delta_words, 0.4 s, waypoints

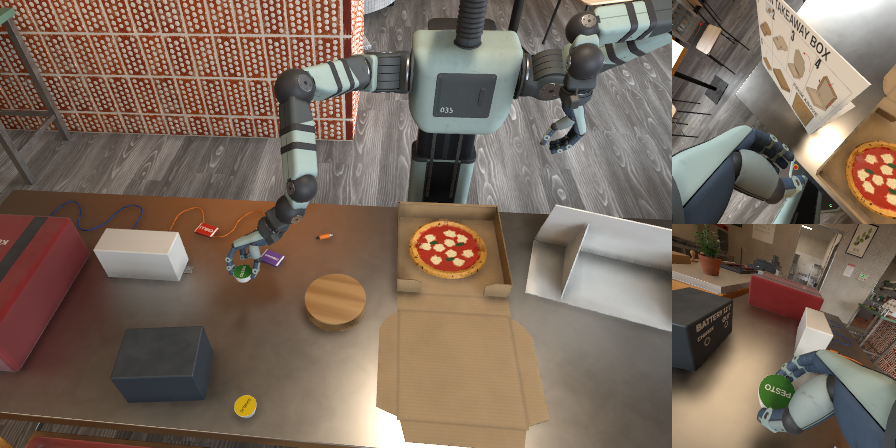R -258 917 760, -17 86 -49, -95 0 32, 39, tips 13 13 104, 20 65 105, 6 64 105, -8 36 47. L 475 703 946, -57 82 5, -82 -57 8, 20, tips 13 -23 104, 18 -56 105, 3 -56 105, -11 -56 102. Base. Camera 1016, -3 71 71, 100 4 0

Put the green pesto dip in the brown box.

R right 103 away 5 ccw 11 close 15t500509499i500495499m500496499r500500500 L right 0 open 1t500501499i500500500m500500500r500499500 B500500500
